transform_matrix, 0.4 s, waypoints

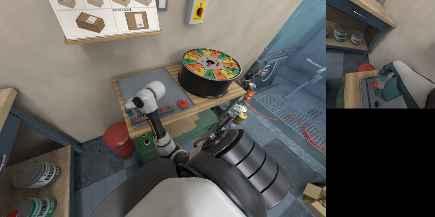R 426 -166 871, 0 0 -100, 81 58 0, 26, tips 15 26 125, 23 67 126, 6 67 126, -10 40 66, -21 39 59. Base. Head -40 49. Camera 93 -52 1371, 44 -42 -79, -63 -77 5
matrix: -0.581 0.814 0.000 0.426 0.814 0.581 0.001 -0.166 0.001 0.001 -1.000 0.871; gripper: 0.026; thumb: 0.015 0.026 0.125; index: 0.023 0.067 0.126; middle: 0.006 0.067 0.126; ring: -0.010 0.040 0.066; little: -0.021 0.039 0.059
base: 0.000 0.000 0.000
head: -0.690 0.851

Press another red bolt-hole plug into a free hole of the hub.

matrix: -0.581 0.814 -0.001 0.428 0.814 0.581 0.002 -0.168 0.002 0.001 -1.000 0.871; index: 0.024 0.068 0.126; little: -0.021 0.040 0.058
head: -0.689 0.851
